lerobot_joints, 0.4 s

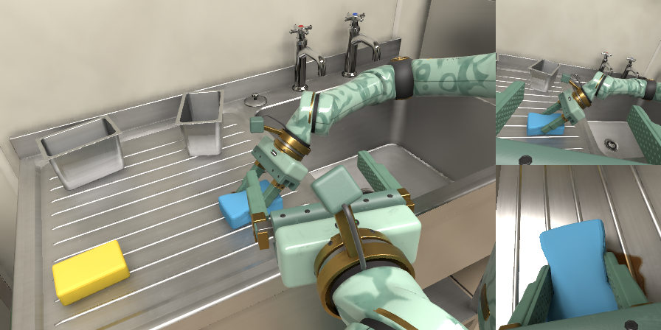R joints 76 38 -72 108 73 -65 -137, 573 -51 303, 49 52 -70, 72 -69 -1, 52. L joints 36 44 4 143 -110 67 -16, 416 140 549, 48 -87 -7, -88 -48 4, 110. Torso joints 261. Camera 351 449 801, 32 -73 -60, -94 -35 -7
{"right_j1.pos": 76.1, "right_j2.pos": 37.6, "right_j3.pos": -72.2, "right_j4.pos": 108.4, "right_j5.pos": 72.8, "right_j6.pos": -65.2, "right_j7.pos": -137.3, "right_grip.pos": 48, "left_j1.pos": 36.3, "left_j2.pos": 44.4, "left_j3.pos": 4.1, "left_j4.pos": 143.3, "left_j5.pos": -110.1, "left_j6.pos": 67.1, "left_j7.pos": -15.7, "left_grip.pos": 100, "t1.pos": 260.7}

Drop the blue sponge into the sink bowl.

{"right_j1.pos": 77.6, "right_j2.pos": 33.5, "right_j3.pos": -72.2, "right_j4.pos": 99.9, "right_j5.pos": 75.1, "right_j6.pos": -63.4, "right_j7.pos": -142.7, "right_grip.pos": 46, "left_j1.pos": 36.6, "left_j2.pos": 44.4, "left_j3.pos": 3.8, "left_j4.pos": 143.4, "left_j5.pos": -110.3, "left_j6.pos": 67.1, "left_j7.pos": -15.4, "left_grip.pos": 100, "t1.pos": 260.6}
